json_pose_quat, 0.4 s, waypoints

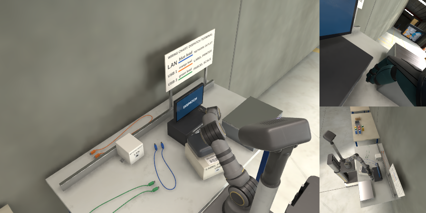R 487 -368 76, 29 0 -96, 0 -100 0, 0, tips 13 34 105, 18 43 106, 3 45 105. Base. Camera -195 674 1219, 57 -52 -64, -70 -71 -4
{"arm": {"position": [0.487, -0.368, 0.076], "rotation": [0.000, 0.989, -0.002, 0.149], "gripper": 0.000, "thumb": [0.013, 0.034, 0.105], "index": [0.018, 0.043, 0.106], "middle": [0.003, 0.045, 0.105]}, "base": [0.000, 0.000, 0.000]}

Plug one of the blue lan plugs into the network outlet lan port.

{"arm": {"position": [0.512, -0.369, 0.070], "thumb": [0.013, 0.040, 0.103], "index": [0.018, 0.039, 0.104], "middle": [0.003, 0.043, 0.105]}}
